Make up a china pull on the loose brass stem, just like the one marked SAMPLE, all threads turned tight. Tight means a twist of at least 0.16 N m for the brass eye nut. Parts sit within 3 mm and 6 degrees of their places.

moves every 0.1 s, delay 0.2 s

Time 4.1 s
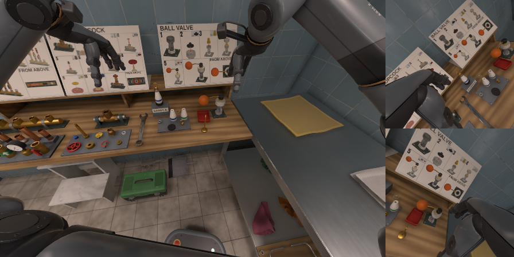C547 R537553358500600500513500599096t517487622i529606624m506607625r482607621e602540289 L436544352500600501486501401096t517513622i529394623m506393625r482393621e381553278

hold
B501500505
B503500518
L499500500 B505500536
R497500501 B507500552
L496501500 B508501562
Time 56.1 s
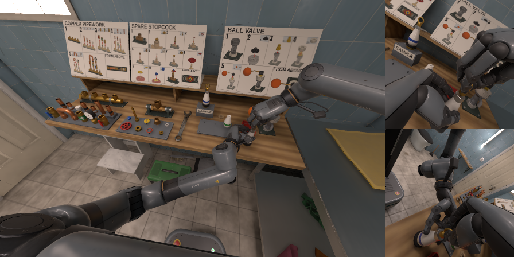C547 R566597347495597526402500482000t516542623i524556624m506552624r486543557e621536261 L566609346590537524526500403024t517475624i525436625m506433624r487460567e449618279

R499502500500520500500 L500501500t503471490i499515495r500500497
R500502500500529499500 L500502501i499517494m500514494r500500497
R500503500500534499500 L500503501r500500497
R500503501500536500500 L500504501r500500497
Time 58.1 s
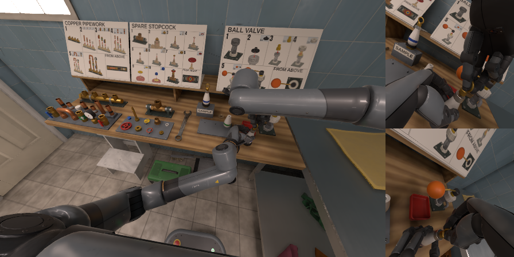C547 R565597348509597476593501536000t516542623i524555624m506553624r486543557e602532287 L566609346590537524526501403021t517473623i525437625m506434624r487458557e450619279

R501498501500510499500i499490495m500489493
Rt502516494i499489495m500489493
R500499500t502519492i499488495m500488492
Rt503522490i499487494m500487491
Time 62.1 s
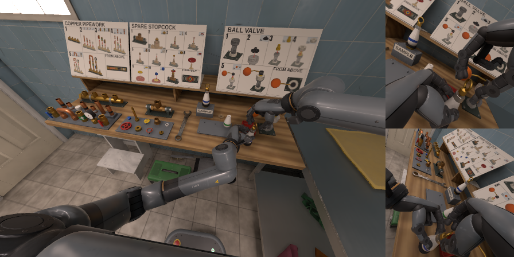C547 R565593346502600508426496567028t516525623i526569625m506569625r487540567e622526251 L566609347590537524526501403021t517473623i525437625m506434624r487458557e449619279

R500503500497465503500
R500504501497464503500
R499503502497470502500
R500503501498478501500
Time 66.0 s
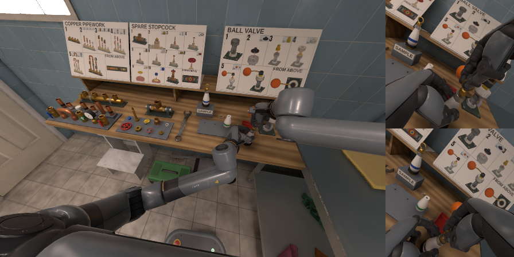C547 R564596348502600507535493593000t515539622i524553624m506550623r487542558e620530260 L566609346590537524526501403021t517473623i525437625m506434624r487458557e449619279

R501498502500551498500
R501498501500549498500e468499542
R501498501500542499500
R501497501500534499500e475495524
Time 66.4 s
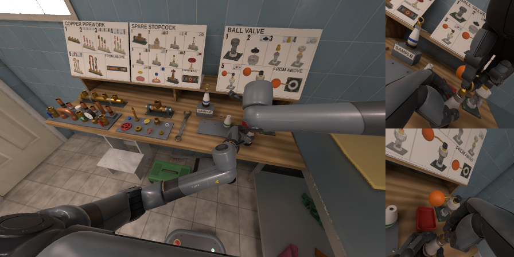C547 R565596349506600504590493543000t515539622i524553624m506550623r487542557e608529279 L566609346590537524526501403021t517473623i525437625m506434624r487458557e449619279

R501497501499524499500e479487515
R500497501499515500500t507524489i499483492m500490495r500501499
R500497500500507500500e493494503
R500497500500502500500
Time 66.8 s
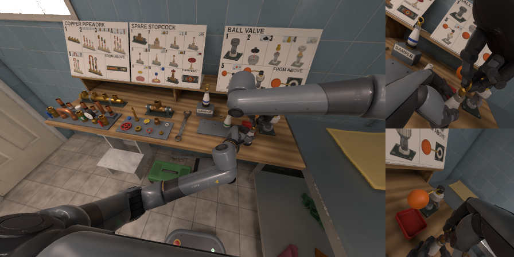C547 R566597349507600500600493506000t516539622i524553624m506550623r486542557e600526286 L566609346590537524526500403021t517473623i525437625m506434624r487458557e449619279

Rt506523489i499484492m500492495
hold
R499497501500499500500t504515495i499490496m500495498
R499496500500497500500t501503500i500498500m500499500
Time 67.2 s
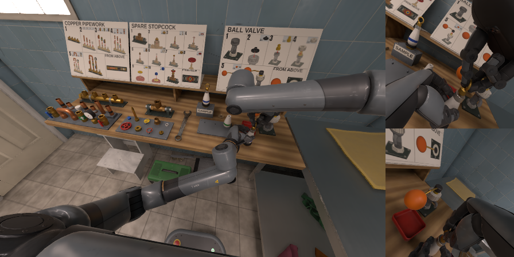C547 R565597349507600500600493504000t516539622i524553624m506550624r486543556e599525287 L566609346590537524526500403021t517473623i525437625m506434624r487458557e449619279

R499494500500492500500t500499500i500501500m500501500
R499492500500485501500t500499499i500501499m500501499
R498491499500477501500t500499499i500501499m500502499
R499491498499467500500t500499499i500503500m500501499
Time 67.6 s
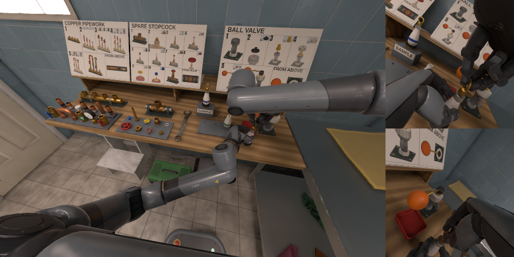C547 R565594349507600501598493517001t516536623i524554624m506552625r486543556e601524284 L566609346590537524526500403021t517473623i525437625m506434624r487458557e449619279

R499493498499458500500t500493501i501509501m500511500r500499503e526495467
R499495498499451501500r500498506e531499457
R499497497499446502500t501496501i501506500r500497507e533505448
R500500497499444502500r500499506
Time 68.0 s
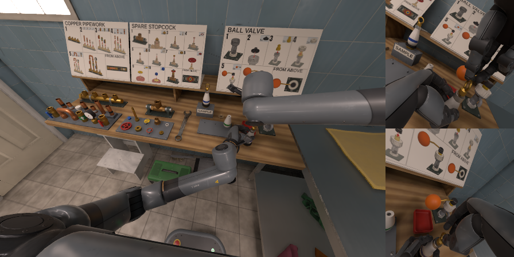C547 R564590348505600505570493571014t516531623i525561625m506561624r487542559e613523270 L566609346590537524526501403021t517473623i525437625m506434624r487458557e449619279

R501502497499445501500r500499504
R502502498499452501500i500501500r500500503
R502502499499458502500
R502502499499461502500
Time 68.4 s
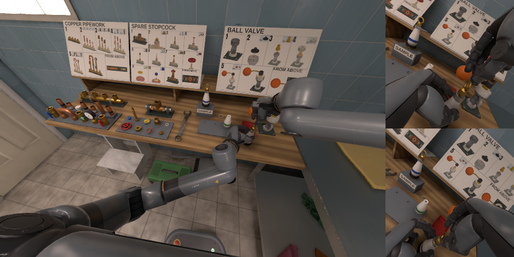C547 R564590347501600507497494600017t517530623i525564625m506563624r487540566e622526251 L566609347590537524526501403021t517473623i525437625m506434624r487458557e449619279

R502501499500464501500e499494494
R502500500500467501500
R502500500500467501500
R501503500499465500500e499507516
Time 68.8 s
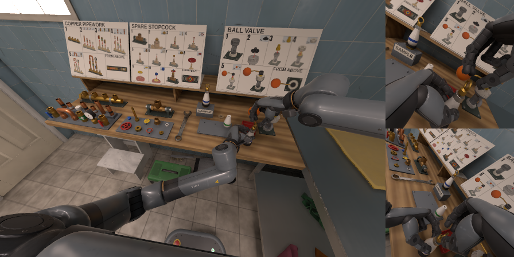C547 R565590347497600506445493583018t517530623i525564625m506563624r487540566e622524247 L566609347590537524526501403021t517473623i525437625m506434624r487458557e449619279

R500505500499464500500e500516523
R499506500499463501500e499520526
R500508500500461501500
R500511500500462501500
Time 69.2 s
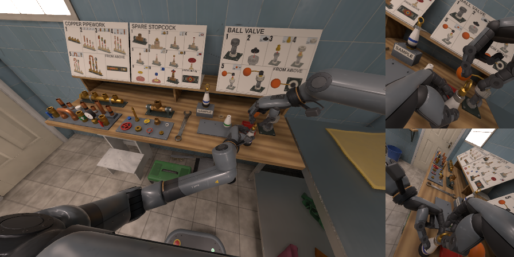C547 R565592347494600503410493544018t517530623i525564625m506564624r487540566e622530256 L566609346590537524526501403021t517473623i525437625m506434624r487458557e449619279

R499510501499469500500
R500507501499479500500
R500504500500489500500
hold
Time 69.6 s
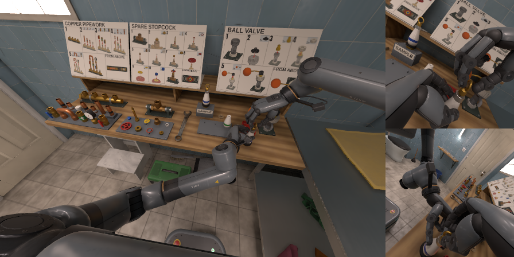C547 R565596346493600500400493499018t517530623i525564625m506564624r487540566e619536267 L566609346590537524526501403021t517473623i525437625m506434624r487458557e449619278

hold
hold
R501500501500502500500t500502500i500498500m500499500
R501500501500503500500t500505500i500495500m500496500
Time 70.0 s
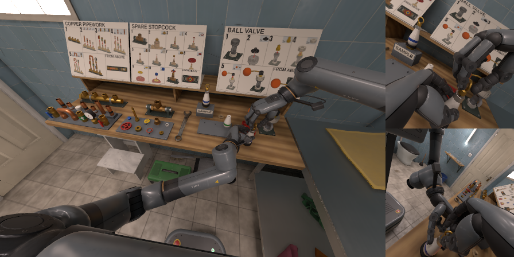C547 R565596346493600500400493496018t517530623i525564625m506564624r487540566e618536268 L566609346590537524526501403021t517473623i525437625m506434624r487458557e449619279

R500501500500504500500
R500501500500506500500t500504500i500495500m500496500
R500500500500510500500t500504500i500495500m500496500
R500500501500514500500t500504500i500495500m500496500e504493488
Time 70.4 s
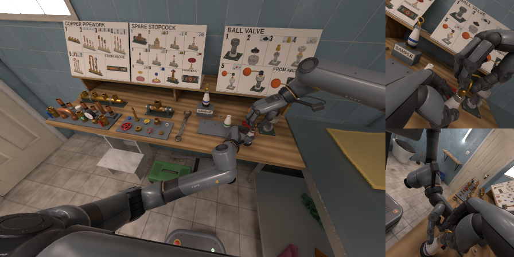C547 R565596346493600501400493502008t517535623i525559625m506560624r487540566e619536267 L566609346590537524526501403021t517473623i525437625m506434624r487458557e449619279

R499501501500521500500t500504500i499495500m500496500
R499501501500528500500t500499500i500495500m500496500
R499501501500533499500t500501500i500497500m500501500
R500502501500536499500t502513496i500495498m500496498r500500499e504486476
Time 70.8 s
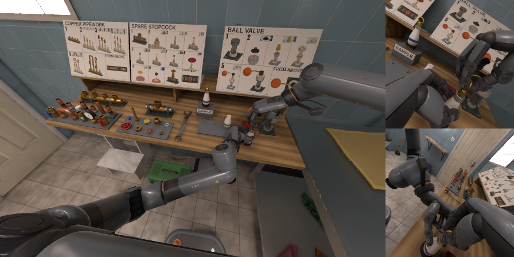C547 R565596347493600502406493533002t516536624i524554625m506556625r487540566e622533259 L566609346590537524526501403021t517473623i525437625m506434624r487458557e449619279

R501502501500536500500t503524491i499491496m500490495r500500497
R500501502500534500500t505530486i499487493m500485492
R500501502500533499500i499485493r500500497
R500501502501533499500t506525488i499483492m500487493r500500497
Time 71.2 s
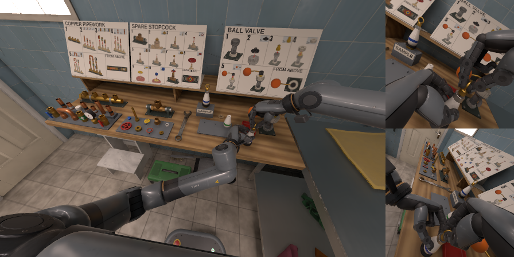C547 R565596347496600505435494576000t515541622i524554625m506554624r487540564e623529250 L566609346590537524526501403021t517473623i525437625m506434624r487458557e449619279

R500500502501535499500r500500497
R500500502501537500500r500500497e499500506
R500500503501540500500r500500497
R500500504500546499500
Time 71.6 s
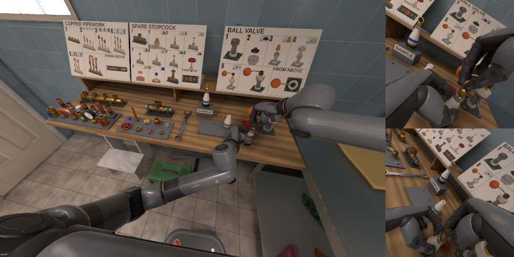C547 R564596347499600507482493598000t515542622i524554625m506554623r487540561e623529250 L566609346590537524526501403021t517473623i525437625m506434624r487458557e449619279

R500499504500550499500r500501498
R500499503501551499500e480498546
R501499503501551499500
R502498503500552498500t507525488r500501499 Lt502473490m500514494r500499500
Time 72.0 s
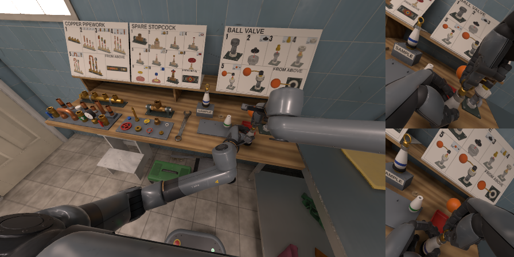C547 R564596348503600506552493585000t515542622i524553625m506553623r487541558e618530265 L566609347590537524526501403021t517473623i525437625m506434624r487458557e449619279

R501498502500549499500e468500543
R500498501500542499500
R501497501499534499500e475494524
R501497501499525500500e479488515
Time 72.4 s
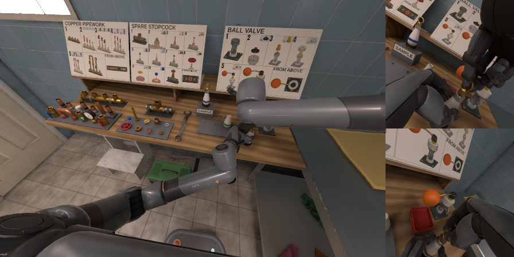C547 R565597349507600503595493530000t515541622i524553625m506553623r487542557e606530282 L566609346590537524526500403021t517473623i525437625m506434624r486457557e450619279

R501497501500516500500e486489508
R500497500
R500497500500502500500
R500497500
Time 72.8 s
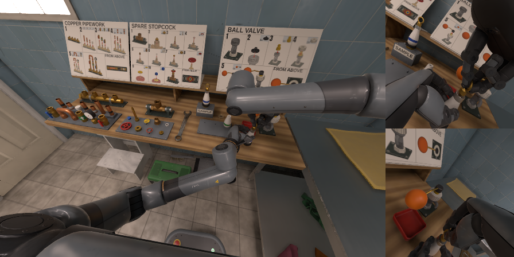C547 R566597349507600500600493505000t515541622i524553625m506553623r487542557e600526287 L566609346590537524526500403021t517473623i525437625m506434624r486457557e449619279

hold
R499497500500499501500t505516494i499490496m500493497
R499496500500496501500t501503499i500498499m500499499e501493496
R499494500500492500500t500499500i500501500m500501500e500487494
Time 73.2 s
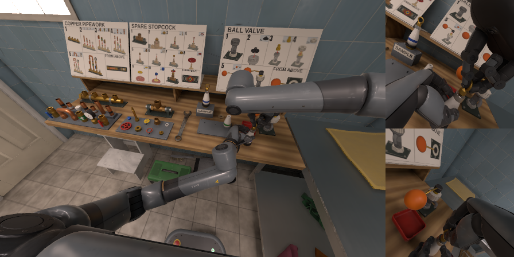C547 R565597349507600500600493505000t515541623i524554625m506553624r487542557e600527287 L566609346590537524526501403021t517473623i525437625m506434624r486457557e449619279

R499491500500485500500t500499500i500501500m500502500e504486490
R499491499500477500500t500500499i500502500m500502500e513490483
R499491498499468501500t500500499i500502499m500502499e521494475
R499493498498458501500t501494500i501508500m500507500r500499503e529501467
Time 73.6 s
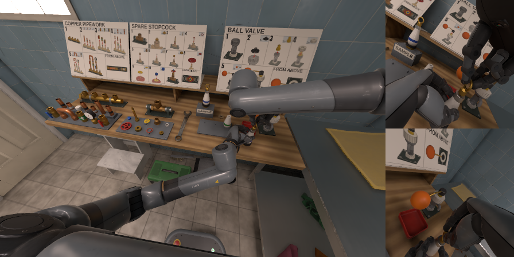C547 R565594349507600503596493527002t515537623i524555625m506555624r487542557e603522282 L566609346590537524526501403021t517473623i525437625m506434624r486457557e450619279

R499495498499450501500t501492500i501508500m500507500r500499505
R500498497499446501500m500506501r500498506
R500500497499443501500t501497501r500499506
R501501497499445502500
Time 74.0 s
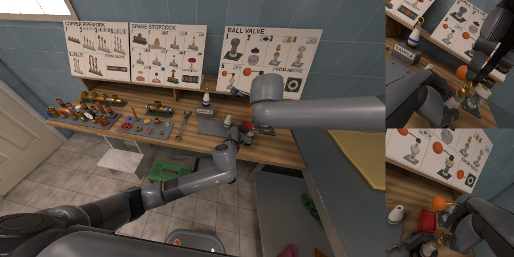C547 R564590348504600505553493584015t516531623i525563625m506562624r487541562e616523265 L566609346590537524526501403021t517473623i525437625m506434624r486457557e449619279

R501502498500452502500r500500503
R502502499500457501500
R502501499499461501500e502496485
R502501499499465502500
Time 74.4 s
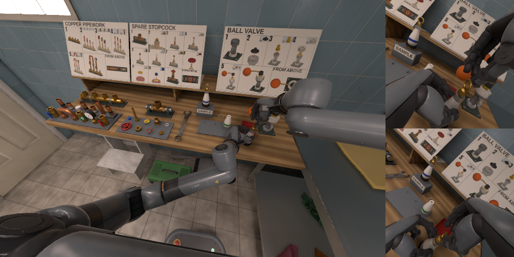C547 R564590347500600507481493598017t517530624i525564625m506563624r487540566e623526248 L566609347590537524526501403021t517473623i525437625m506434624r486457557e449619279

R502500500500467501500
R502501500500467500500
R501503500499465500500e498505516
R500505500499463501500e499515523
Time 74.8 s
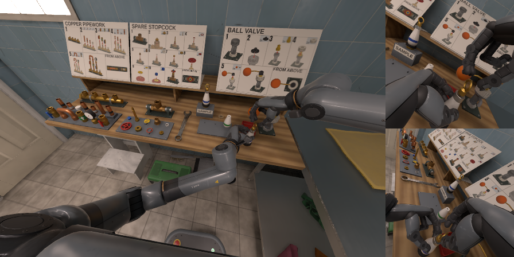C547 R565590347496600506435493576017t517530624i525564625m506563624r487540566e622525248 L566609347590537524526501403021t517473623i525437625m506434624r486457557e449619279

R499506500499462501500e499521527
R499508500499462501500e496522531
R500511500500462501500e492519533
R500510500500469500500e491513528
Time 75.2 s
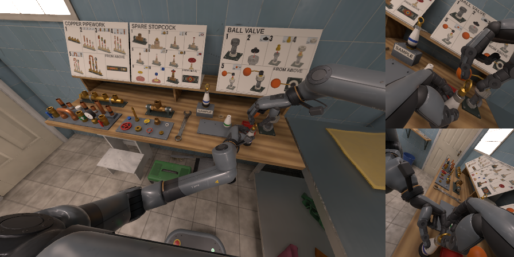C547 R565593347493600502405493530017t517530624i525564625m506564624r487540566e621532260 L566609346590537524526501403021t517473623i525437625m506434624r486457557e449619279

R500507500500479500500e492508521
R500504500499489500500
R501502500
hold
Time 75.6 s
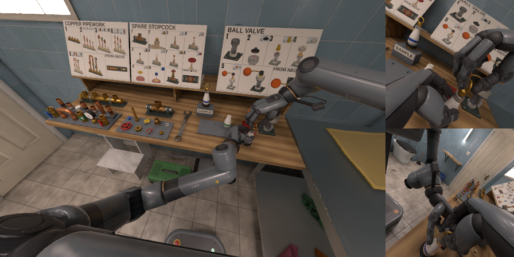C547 R565596346492600500400492496017t517530624i525564625m506564624r487540566e618536268 L566609346590537524526501403021t517473623i525437625m506434624r486457557e449619279

hold
R500501500500502500500t500504499i500498500m500498500
R500500501500503500500t500506499i500495500m500496500
R500500501500504500500t500506500m500496500
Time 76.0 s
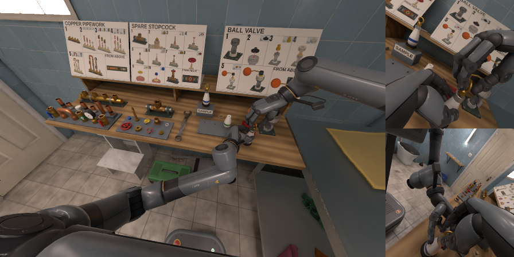C547 R565596346493600500400493497016t517531624i525564625m506563624r487540566e618536268 L566609346590537524526501403021t517473623i525437625m506434624r486457557e449619279

R500500501500506500500i500495500m500495500
R500501500500510500500t500503500i500495500m500495500
R500501500500514500500t500499500i500495500m500495500
R499501500500521500500i499495500m500495500
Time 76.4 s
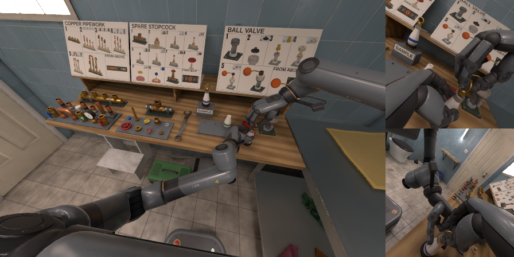C547 R565596346493600500400493507005t517536624i524558625m506557624r487540566e619535266 L566609346590537524526501403021t517473623i525437625m506434624r486457557e449619279

R499501501500528499500t500501500i500498500m500499500
R500501501500533499500t502514496i500496498m500496497r500500499
R501502502500536499500t503525490i499491495m500491494r500500497e504485476
R501501502501537499500t504529486i499487493m500487492
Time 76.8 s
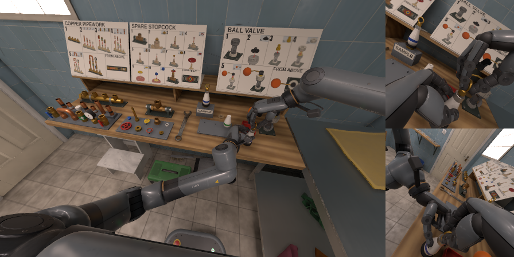C547 R565596347494600503411494545002t516536624i524553625m506556625r487540566e622532257 L566609346590537524526501403021t517473623i525437625m506434624r486457557e449619279

R500501502501534500500t504525488i499485493m500488494r500500497
R499500502501532500500t506522490i499484493r500500497
R500500502501533499500r500500497
R500500502500535500500r500500497
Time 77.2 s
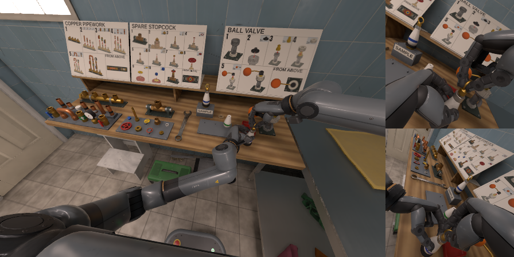C547 R565596347497600505445494583000t515542622i524554624m506554623r487540562e624529249 L566609346590537524526501403021t517473623i525437625m506434624r486457557e450619279

R500500503501537500500r500500497e499501507
R500500504501540499500
R500500503501546499500
R501499503501550500500r500501499
